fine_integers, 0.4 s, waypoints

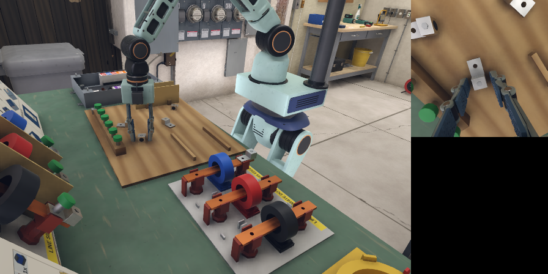R 523 -64 35, 0 0 -100, -90 43 0, 42. Base. Camera 816 727 491, -50 -72 -48, -83 55 5
52307,-6351,3461,-16769,26562,41,4213,0,0,0

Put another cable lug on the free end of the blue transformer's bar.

52295,-6350,3486,-16768,26561,41,57,-6,-2,0
